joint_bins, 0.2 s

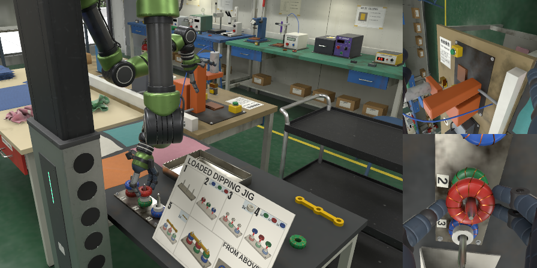R joints -59 -19 92 27 -102 44, 133 -42 76, 1 -1 -100, 97 23 0, 47, tips 0 -32 145, 12 32 146, -12 31 146. L joints -3 14 101 0 -107 3, 656 201 358, 74 0 -67, -67 -1 -74, 126, tips 0 75 145, 12 -74 147, -12 -74 147. Torso joints 840. Base. Camera -507 -1023 814, 63 67 -41, 73 -68 2

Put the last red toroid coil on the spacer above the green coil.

128 129 124 128 131 127 65 128 128 128 128 128 128 128 128 128 128 128 128 128 128 128 255 128 128 128 128 128 128 128 128 128 128 128 128 128
